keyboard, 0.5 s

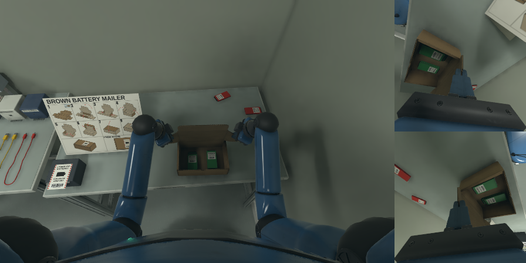R 168 709 432, -25 91 34, -40 22 -89, 2. L -119 708 422, 22 91 35, -46 -22 86, 2. Base. Head 0 57. Camera 896, 0 84 54, 100 0 0

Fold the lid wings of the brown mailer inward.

R> a8 f6 s18 i2 e19 j5 x2 L> d9 f5 s16 i3 q19 l6 x2
